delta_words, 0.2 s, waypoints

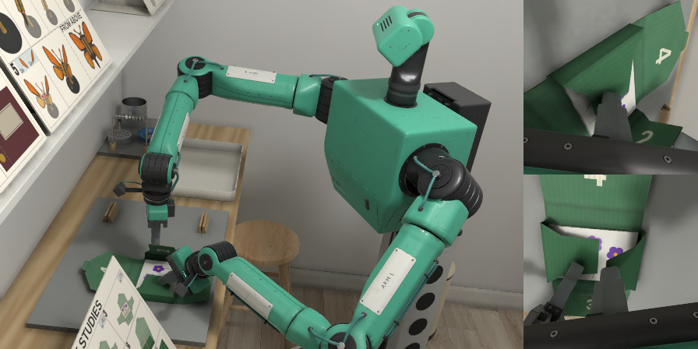R -182 918 1285, 0 100 -1, -22 1 98, 0. L -148 996 1224, -63 68 38, -58 -74 35, 0. Base. Camera 1840, 5 48 88, 99 -10 0

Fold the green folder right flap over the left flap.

R near 4 tipaway 1 open 1 L down 4 near 1 tipaway 0
